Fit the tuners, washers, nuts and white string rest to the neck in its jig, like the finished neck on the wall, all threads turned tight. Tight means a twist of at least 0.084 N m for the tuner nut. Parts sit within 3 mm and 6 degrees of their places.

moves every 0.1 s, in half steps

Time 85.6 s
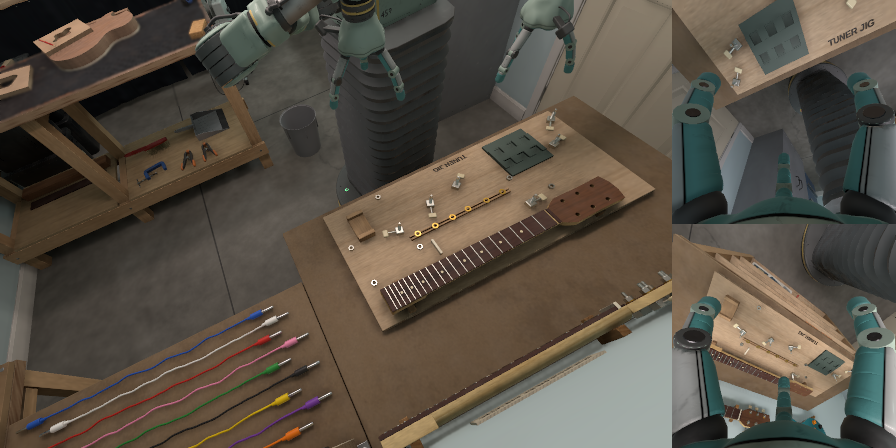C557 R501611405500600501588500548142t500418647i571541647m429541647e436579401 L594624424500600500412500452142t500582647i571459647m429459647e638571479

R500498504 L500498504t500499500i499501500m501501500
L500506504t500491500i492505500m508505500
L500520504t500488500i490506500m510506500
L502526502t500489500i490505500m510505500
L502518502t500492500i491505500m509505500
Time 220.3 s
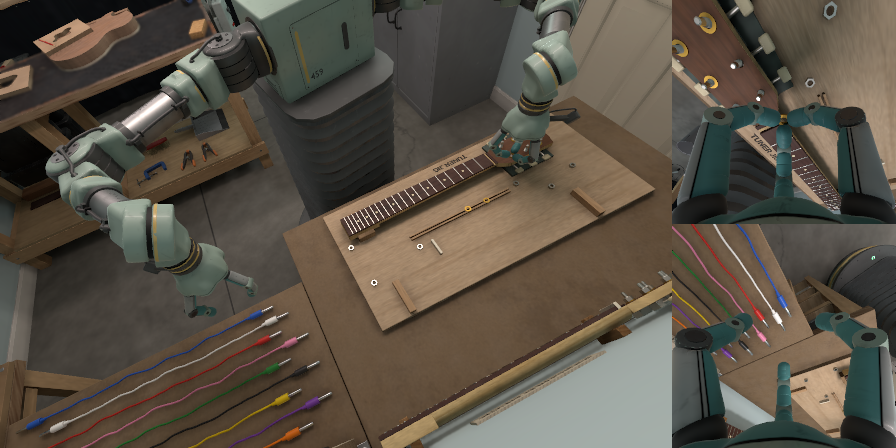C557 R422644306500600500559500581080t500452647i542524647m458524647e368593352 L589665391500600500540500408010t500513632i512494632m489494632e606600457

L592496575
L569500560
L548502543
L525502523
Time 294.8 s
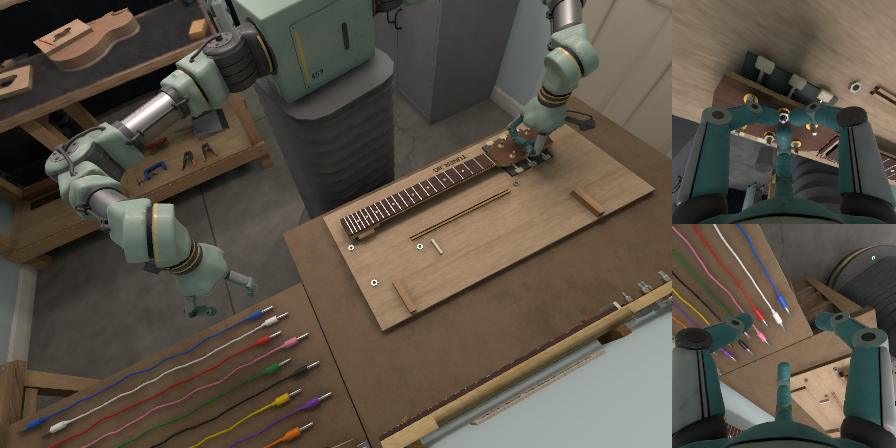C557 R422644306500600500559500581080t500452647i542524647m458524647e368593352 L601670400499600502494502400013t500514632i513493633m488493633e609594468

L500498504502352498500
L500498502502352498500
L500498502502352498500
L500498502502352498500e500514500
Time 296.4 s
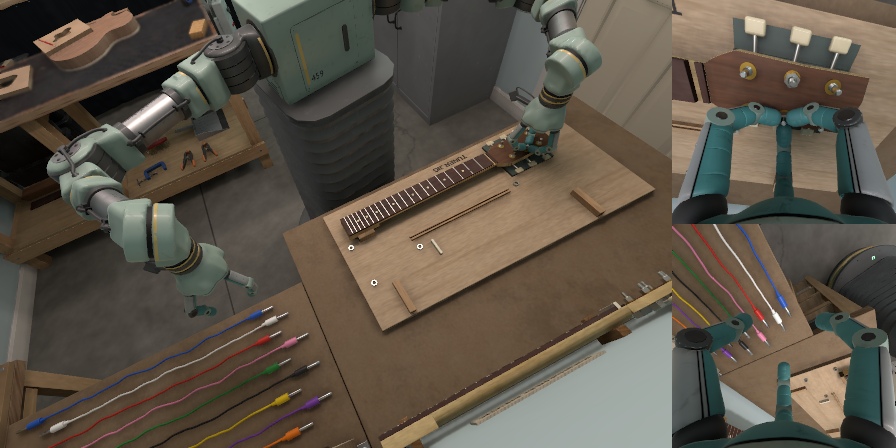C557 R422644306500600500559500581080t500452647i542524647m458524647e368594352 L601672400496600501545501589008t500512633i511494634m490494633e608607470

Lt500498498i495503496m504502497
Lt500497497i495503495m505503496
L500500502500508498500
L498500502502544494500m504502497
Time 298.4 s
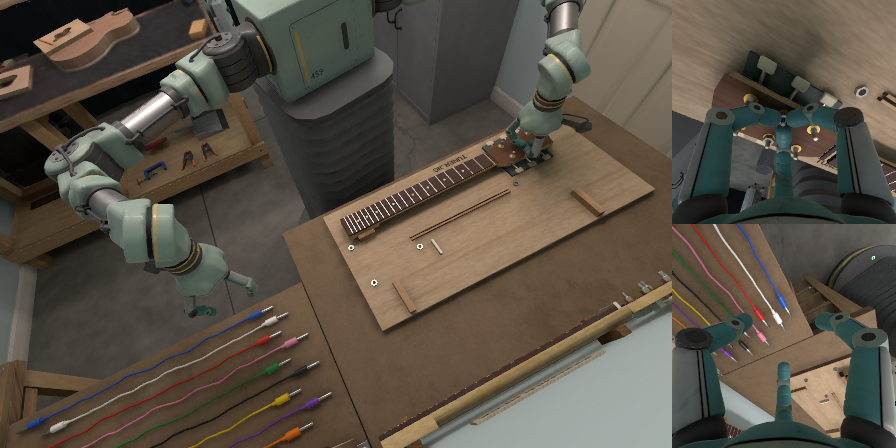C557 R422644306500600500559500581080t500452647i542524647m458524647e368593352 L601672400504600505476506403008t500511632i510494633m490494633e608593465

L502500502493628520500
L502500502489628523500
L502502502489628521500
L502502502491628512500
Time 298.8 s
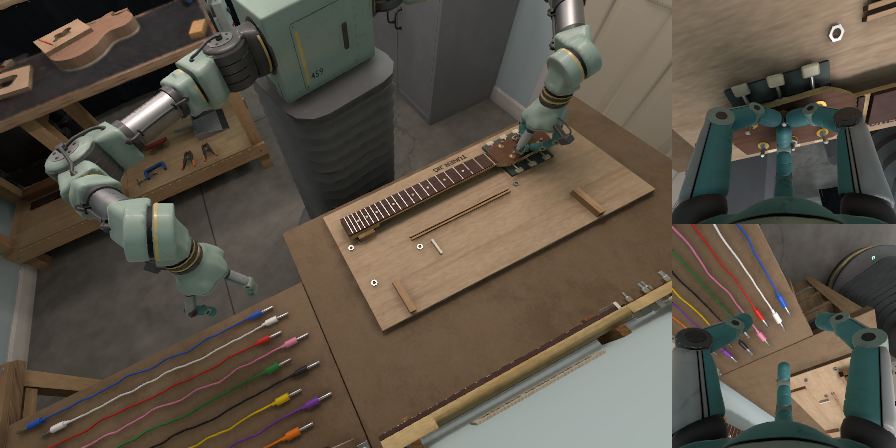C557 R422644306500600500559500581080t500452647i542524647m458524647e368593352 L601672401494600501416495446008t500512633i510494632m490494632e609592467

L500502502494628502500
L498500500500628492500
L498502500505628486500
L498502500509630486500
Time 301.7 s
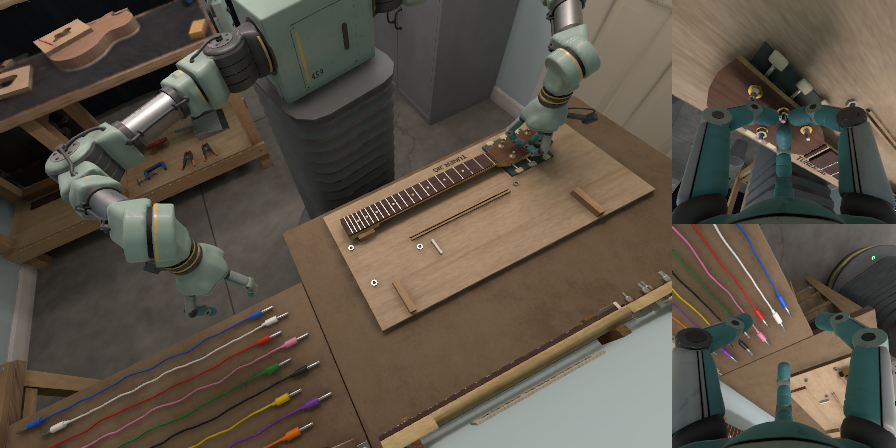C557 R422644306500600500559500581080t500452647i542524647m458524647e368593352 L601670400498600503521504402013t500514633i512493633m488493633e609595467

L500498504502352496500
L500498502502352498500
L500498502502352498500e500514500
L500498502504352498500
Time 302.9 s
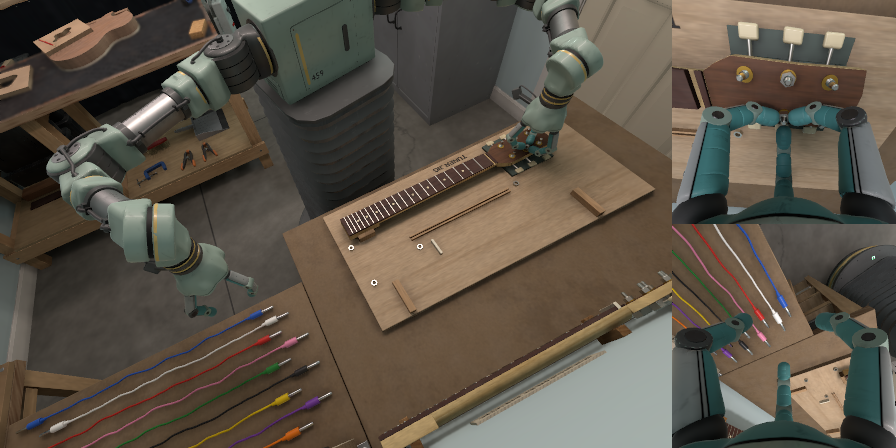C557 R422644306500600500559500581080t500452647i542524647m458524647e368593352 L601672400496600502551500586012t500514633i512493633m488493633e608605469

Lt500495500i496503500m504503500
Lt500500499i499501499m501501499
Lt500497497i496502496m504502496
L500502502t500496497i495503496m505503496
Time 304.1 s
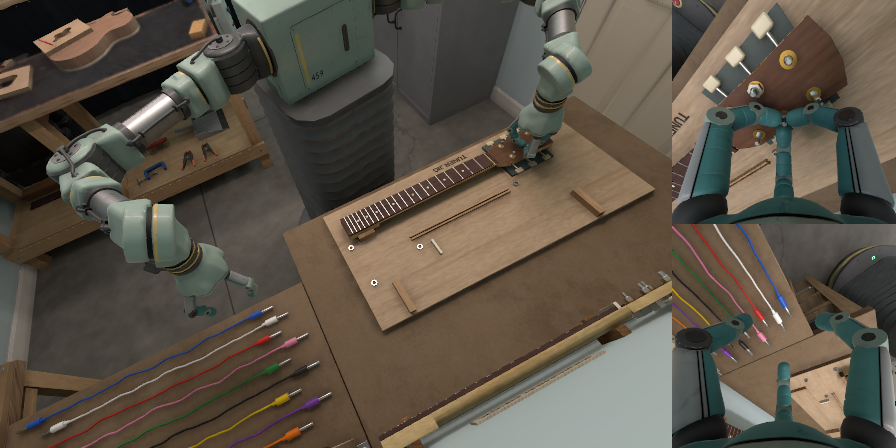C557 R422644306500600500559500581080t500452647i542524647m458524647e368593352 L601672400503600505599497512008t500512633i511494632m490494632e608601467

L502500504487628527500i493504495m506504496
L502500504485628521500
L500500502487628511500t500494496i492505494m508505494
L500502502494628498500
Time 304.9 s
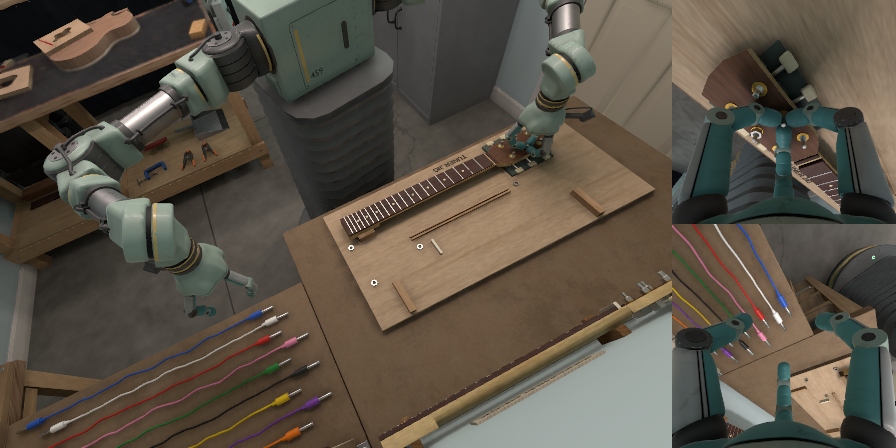C557 R422644306500600500559500581080t500452647i542524647m458524647e368592352 L601672400502600506519505402008t500511632i510494633m490494632e608595465

L500500502506626502500
L502500502497626516500
L502500504491626528500
L504500504486626531500
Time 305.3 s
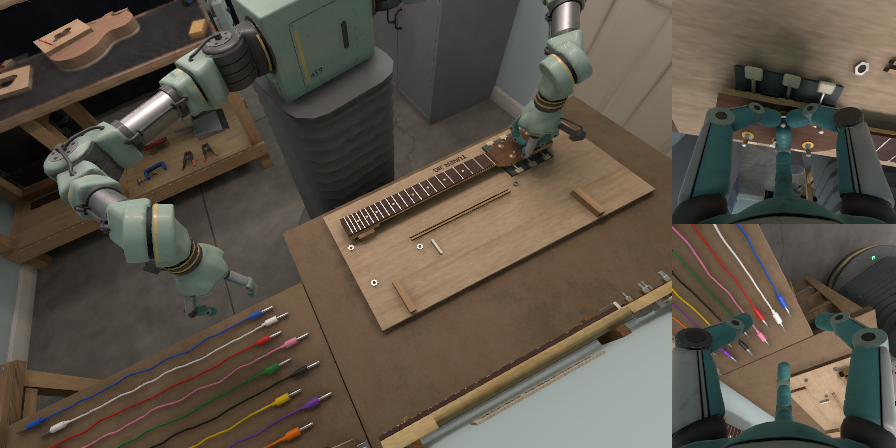C557 R422644306500600500559500581080t500452647i542524647m458524647e368592352 L601672400501600504448504415008t500511632i510494632m490494632e608592465

L502502504485626525500
L500502502487626513500
L500502502492628502500
L498500500501628490500
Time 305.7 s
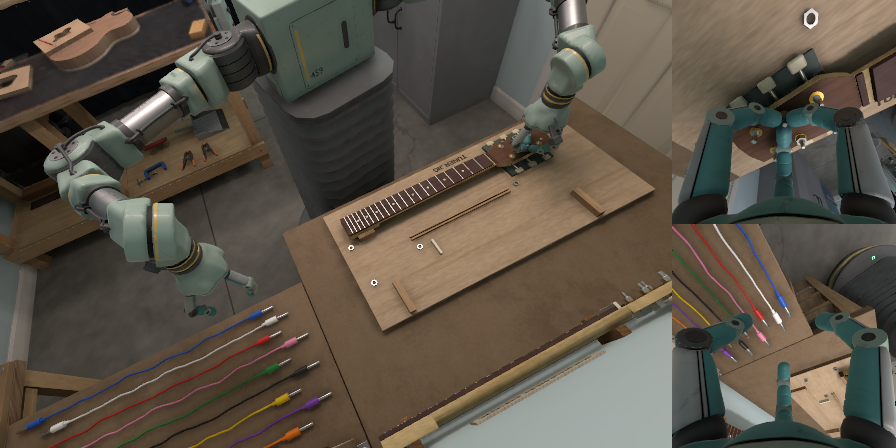C557 R422644306500600500559500581080t500452647i542524647m458524647e368592352 L601672400492600501404492473008t500512632i510494632m490494632e608592467

L498500500509628480500e490468455
L496502500511628481500
L498502502511626489500
L500500502506626502500
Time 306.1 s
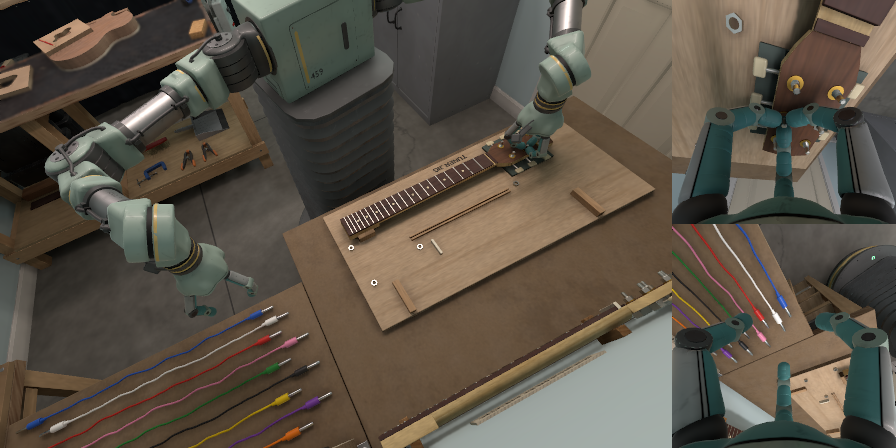C557 R422644306500600500559500581080t500452647i542524647m458524647e368593352 L601672400505600507411501546008t500512632i510494632m490494633e607586461

L502500502501620514500
L502500502499586514500
hold
hold
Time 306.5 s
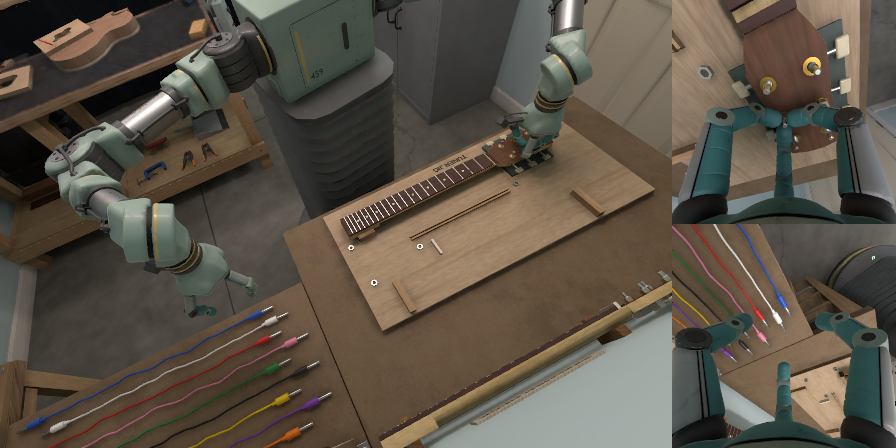C557 R422644306500600500559500581080t500452647i542524647m458524647e368593352 L601672400502600506449496586008t500512632i510494632m490494632e607585461

L500500502500502502500
hold
hold
hold
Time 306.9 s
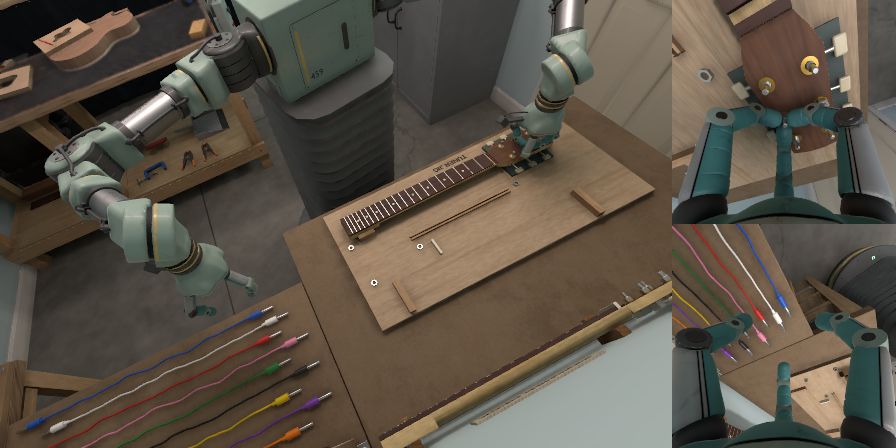C557 R422644306500600500559500581080t500452647i542524647m458524647e368593352 L601672400502600506450496587008t500512632i510494632m490494632e607585462

L500498502t500495497i494504496m507504495
L500494502500490500500t500498499i498501499m503501499
L500490502498450498500t500501500i501500500m499500500
L500484502498404496500t500502500i502499500m498499500
L500486504496368494500t500502500
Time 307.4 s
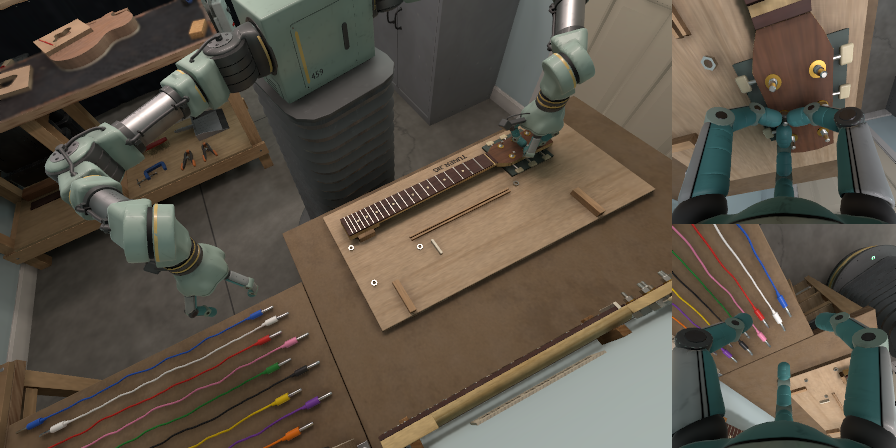C557 R422644306500600500559500581080t500452647i542524647m458524647e368593352 L601671400501600506432497573009t500513633i511494632m489494633e607585462

L500490504498356494500m498499500
L500496504498352494500t500501500
L500498502498352494500
L500498502498352494500
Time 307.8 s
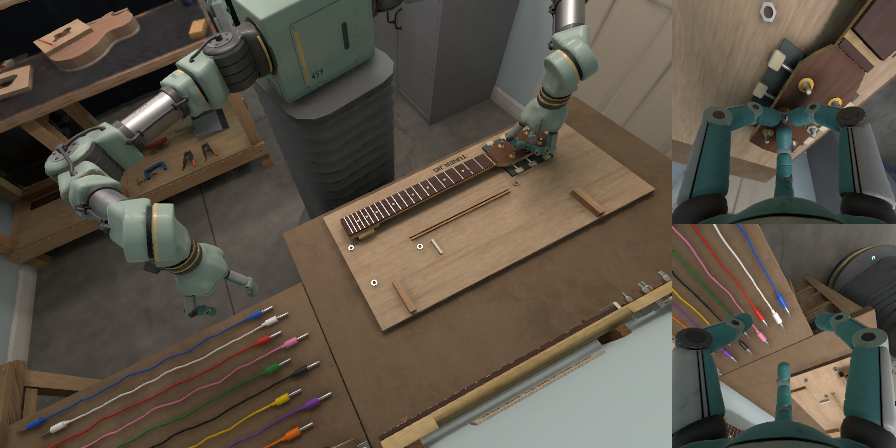C557 R422644306500600500559500581080t500452647i542524647m458524647e368593352 L601670400500600505400501496012t500514633i512493632m488493633e608588464

L500498502498352494500e502516504
L500498504500352496500
L500498504500352496500
L500498502500352496500
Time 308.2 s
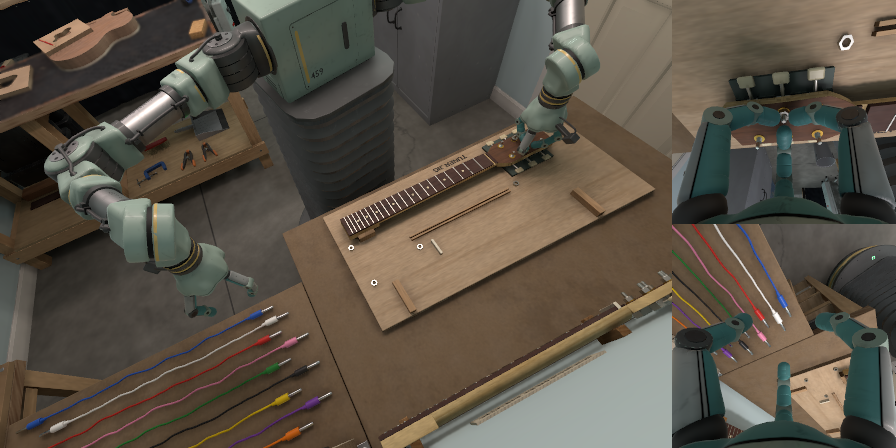C557 R422644306500600500559500581080t500452647i542524647m458524647e368592352 L601670400499600505439503421013t500514633i512493632m488493633e608591465

L500498502500352494500
L500498502502352494500
L500498504502352496500
L500498502502352496500
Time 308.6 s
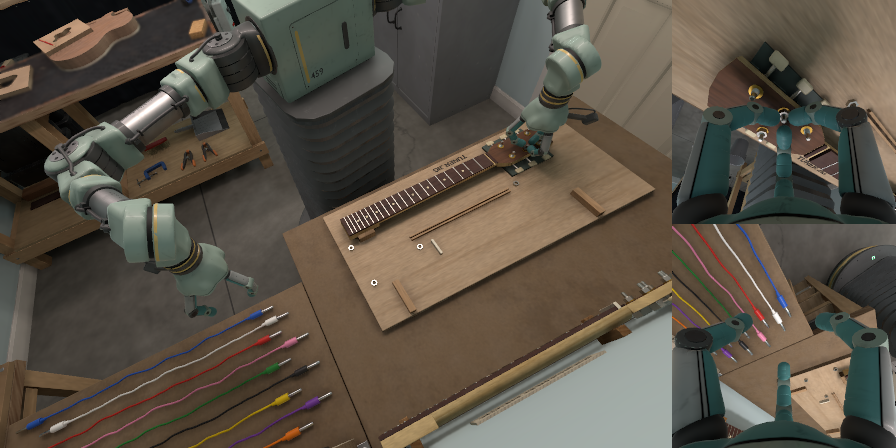C557 R422644306500600500559500581080t500452647i542524647m458524647e368593352 L601670400498600504521505402013t500514633i512493632m487493633e608595467

L500498502502352496500e500518500
L500498502504352496500
L500498502504352496500
L500498502504352498500
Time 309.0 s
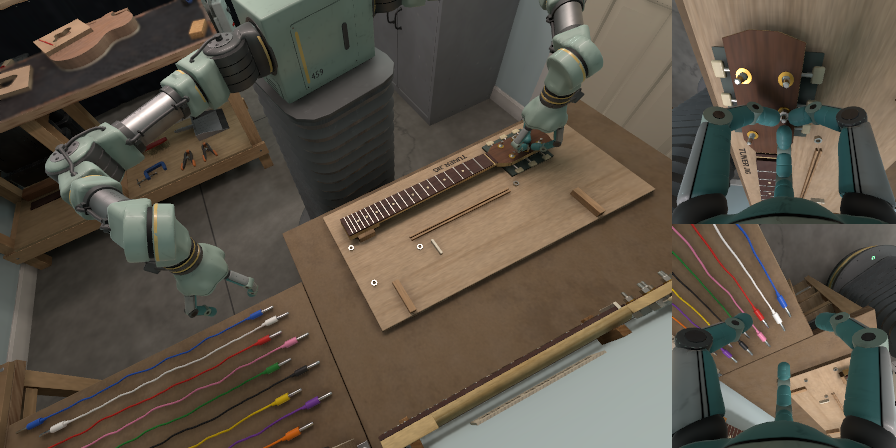C557 R422644306500600500559500581080t500452647i542524647m458524647e368593352 L601670400497600504589505454013t500514633i512493632m487493633e609598468

L500498502504352496500
L500498504504352498500
L500498504506352498500
L498500504506352498500
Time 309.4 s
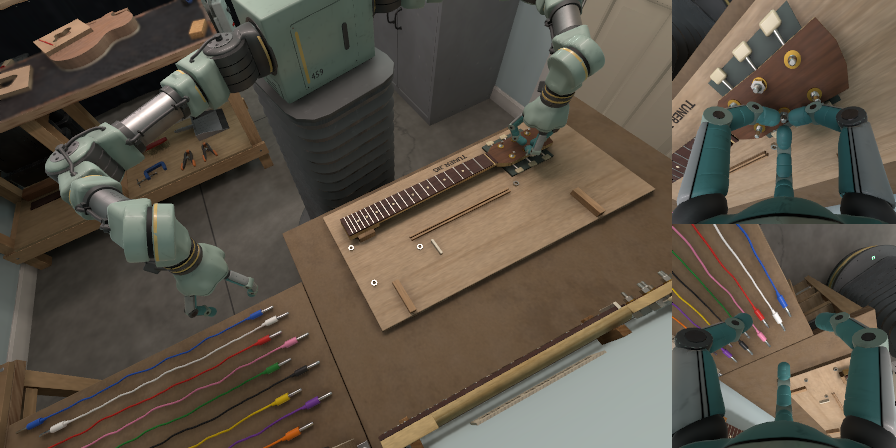C557 R422644306500600500559500581080t500452647i542524647m458524647e368593352 L601670400495600503592503538013t500514633i512493632m487493633e608602469

L500504502506360498500e498520498
L500510502504400498500
L500514502t500496500i497502500m504502500
L500512502t500495500i496502500
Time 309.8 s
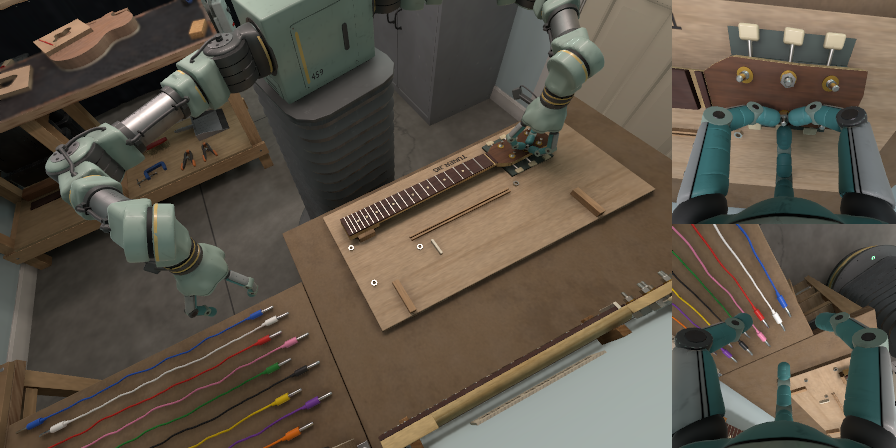C557 R422644306500600500559500581080t500452647i542524647m458524647e368593352 L601672400494600502551501586011t500514633i512494632m488493633e608605469

Lt500495500m504502500
L500502502500500500500t500498498i497502498m503502497
L500504502502508498500t500497497i495503496m505503496
L498504502507544490500
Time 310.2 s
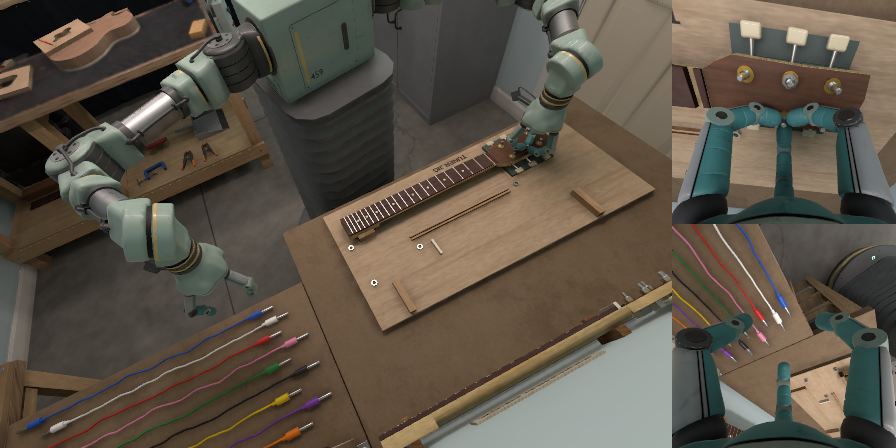C557 R422644306500600500559500581080t500452647i542524647m458524647e368593352 L601672400495600502550501587008t500512632i511494632m490494632e608605469

L498502502511584483500m504502497
L498502502511616485500i495502497
L498502502508628494500
L500502502501632510500
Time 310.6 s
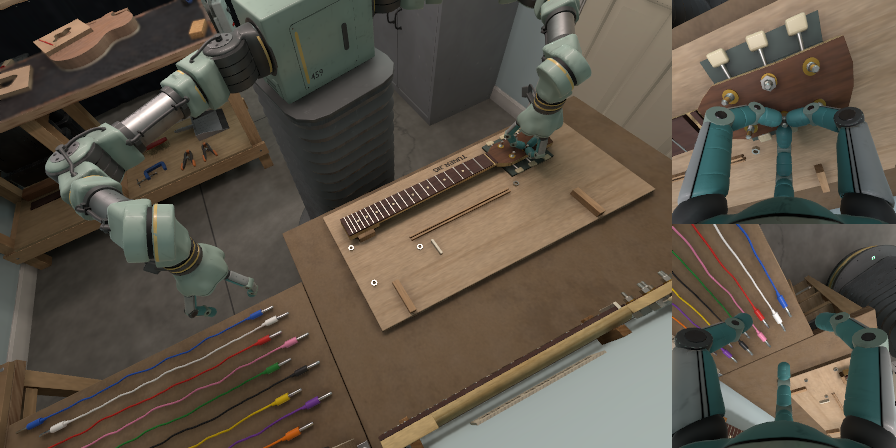C557 R422644306500600500559500581080t500452647i542524647m458524647e368593352 L601673400505600507588492547008t500512632i511495632m490494632e608601465

L502502504495634522500
L502502504488634531500
L502502504482632531500
L502502504485632523500t500496498i494503497m505503497
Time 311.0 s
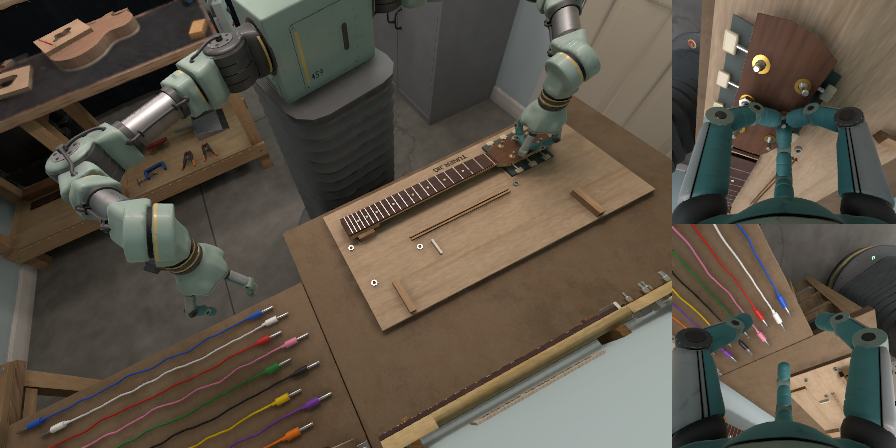C557 R422644306500600500559500581080t500452647i542524647m458524647e368593352 L601673400494600502596506473008t500512632i511494632m490494632e609599468

L500502502488632509500
L498502502496634494500i493504496m507504496
L496502502503634482500t500495497m508504494
Re506500496 L496502502509634478500i492505495m508505494e494464456
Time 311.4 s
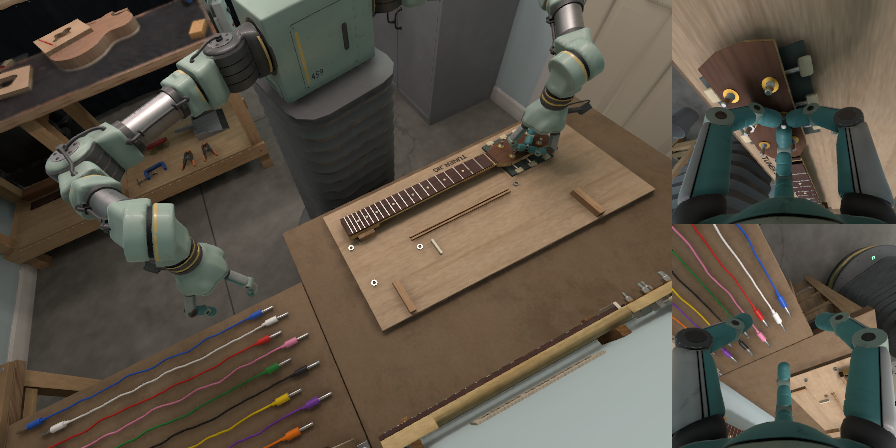C557 R422644306500600500559500581080t500452647i542524647m458524647e368593352 L601673400495600503550505414008t500512632i510494632m490494632e608597467

L498502502511634483500
L500502502508634496500t500493496i490505493m509506493
L500502502504630508500
L502502504497618520500i489506491m511507492
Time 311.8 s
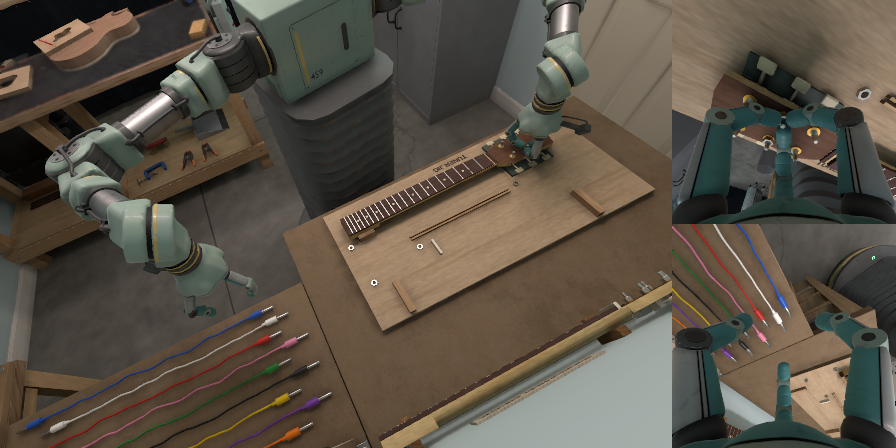C557 R422644306500600500559500581080t500452647i542524647m458524647e368593352 L601673400505600507476508403008t500511632i510494632m490494632e608592463

L502502504493604526500t500492495i488507491
L502502504489592527500m512507491
L502502504487588525500t500491494i487508490m513508490
L502502504487586517500
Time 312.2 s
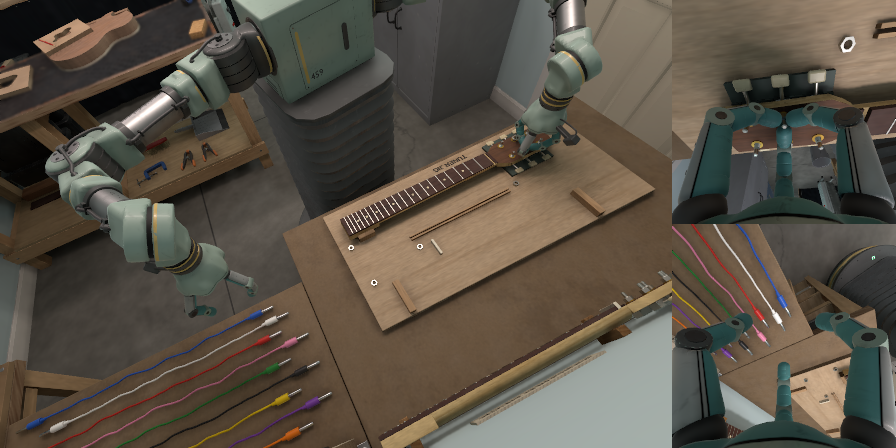C557 R422644306500600500559500581080t500452647i542524647m458524647e368593352 L601673400493600502427496431008t500512632i510494632m489494632e608592466

L500502502488588509500t500490493i486508490m515508489
L500504502490588501500t500489492i486508489m515508488
L498502502494588496500t500488491i485509488m516508487
L498504502499588490500
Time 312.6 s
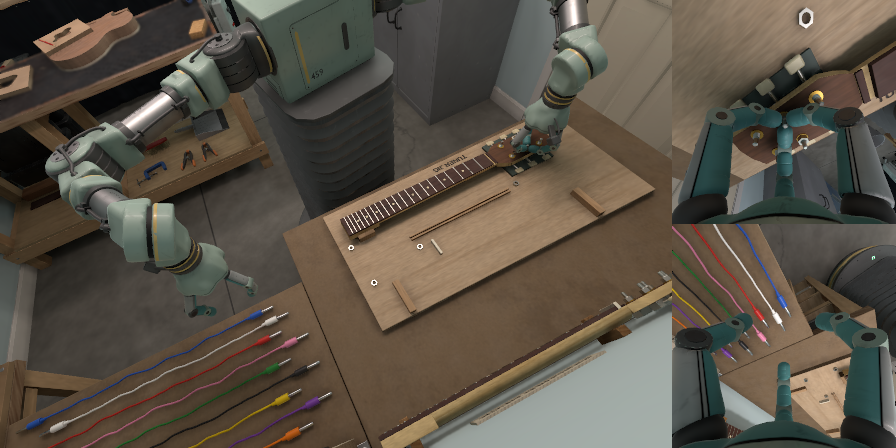C557 R422644306500600500559500581080t500452647i542524647m458524647e368593352 L601672400491600501404491475008t500512633i510494632m489495632e608591467

L498504502503584486500t500487490i484510486m518508486
L498504502505562488500
Lt500486489i484512485m521508484
L500504504
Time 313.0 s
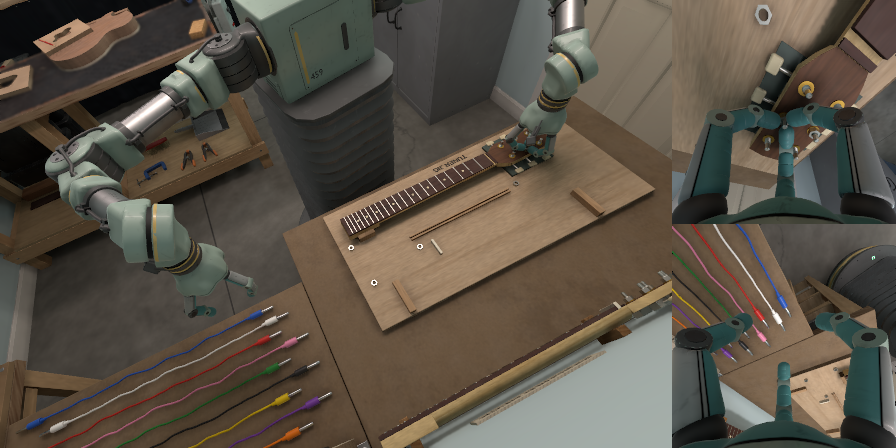C557 R422644306500600500559500581080t500452647i542524647m458524647e368593352 L601672400498600504401498512010t500512633i509492632m487496633e608589464

Li485514485
hold
L500504504500506498500i485515485m523507483
L500504504502524494500
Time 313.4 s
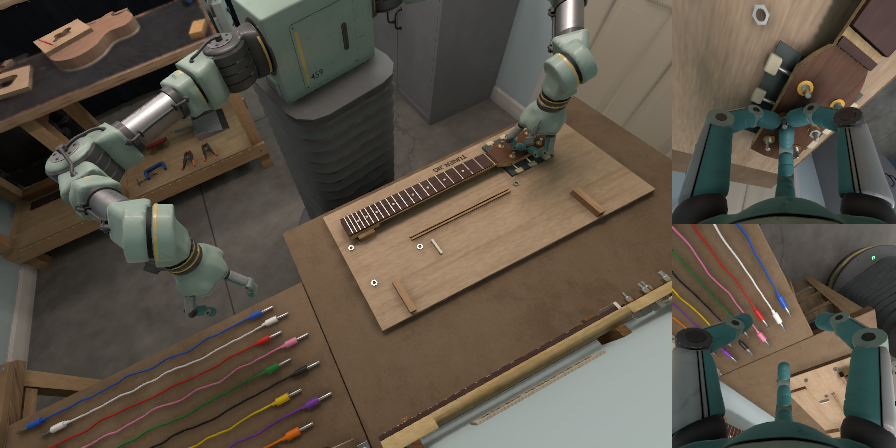C557 R422644306500600500559500581080t500452647i542524647m458524647e368593352 L601672400499600505401498513010t500512633i509492632m487496633e608589464

L500504504505546490500
L500504504509562490500
L500504504508564492500i485516484m524506482
L502504504506546496500
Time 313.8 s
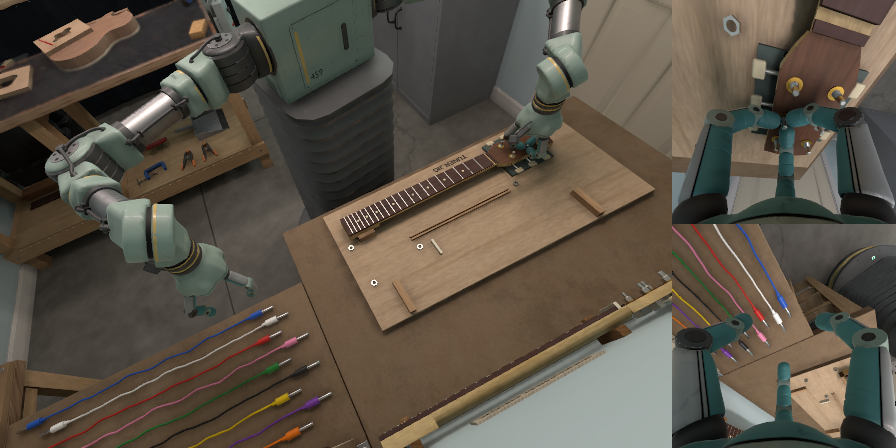C557 R421644306500600500559500581080t500452647i542524647m458524647e368593352 L601672400506599508410502544009t500512632i509492632m486496633e607586461

hold
hold
L502504504500504500500i486516485m525505481
hold
L502504504500506500500
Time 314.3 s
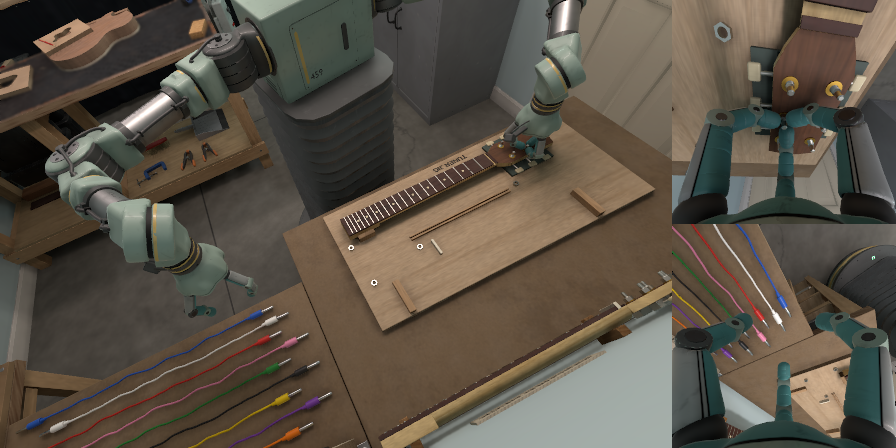C557 R422644306500600500559500581080t500452647i542524647m458524647e368593352 L601672400507599508413502549009t500512632i509492632m487496633e607586460

L502504504502522502500
L502504504504544504500i486516484m525504481
L502504504504560506500
L502504504502562508500
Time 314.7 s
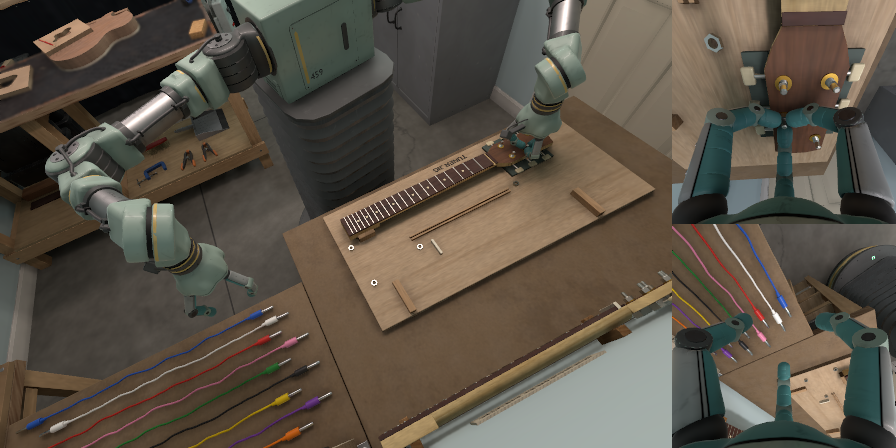C557 R422644306500600500559500581080t500452647i542524647m458524647e368593352 L601672400507599508424500565008t500511632i510494632m489494633e607585460

L502504504502544508500
hold
L502504502500510502500
hold
